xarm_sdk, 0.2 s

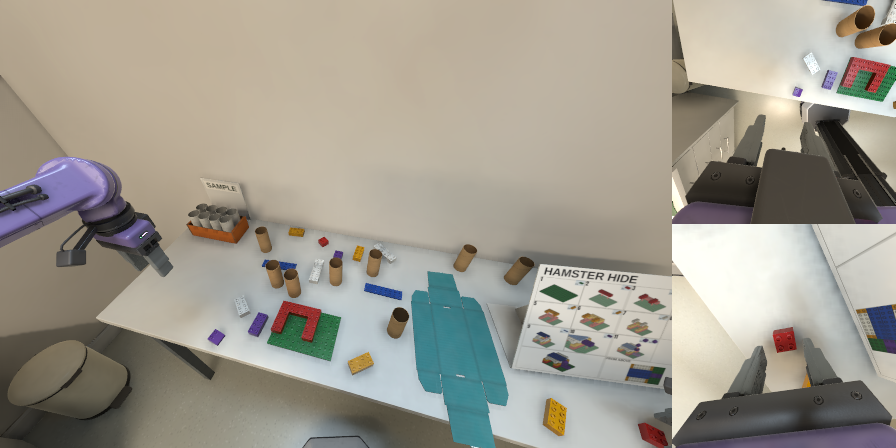R 174 -721 51, 1 1 -100, 85 -53 0, 51. L 458 387 307, 0 0 -100, -27 -96 0, 51. Base. Camera 133 -2 719, 74 -2 -68, -3 -100 0
right.set_servo_cartesian([173.6, -720.9, 50.8, 179.9, -0.4, 58.0])
right.set_gripper_position(465)
left.set_servo_cartesian([458.0, 387.3, 306.5, 179.9, 0.2, -15.9])
left.set_gripper_position(465)
base.move(0.0, 0.0, 0.0)

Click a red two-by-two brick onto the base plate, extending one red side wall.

right.set_servo_cartesian([175.6, -722.0, 29.6, 179.9, -0.4, 57.9])
left.set_servo_cartesian([458.3, 387.0, 306.5, 179.9, 0.2, -15.9])
